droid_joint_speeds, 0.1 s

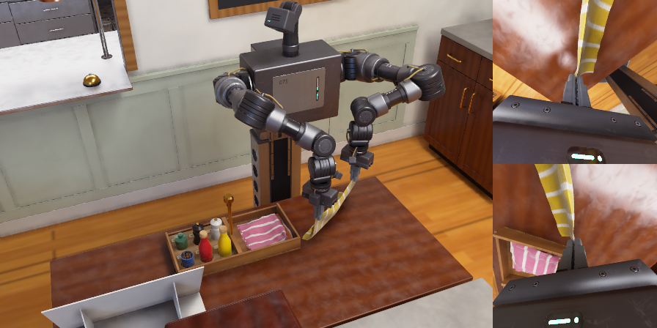R joints 108 7 -126 93 -56 17 -129, 538 -100 116, -1 -1 -100, 83 56 -1, 2. L joints 103 16 -111 127 -68 1 142, 391 117 117, -2 -2 -100, -83 -56 3, 2. Torso joints 767. Base. Camera 1733 -713 1272, -78 24 -57, 32 95 -4

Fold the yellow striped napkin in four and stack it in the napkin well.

[-0.02, -0.02, -0.01, -0.05, 0.00, 0.01, -0.02, 0.97, -0.02, 0.05, -0.01, -0.05, 0.02, 0.03, -0.09, 0.97, 0.000, 0.000, 0.000, 0.00]
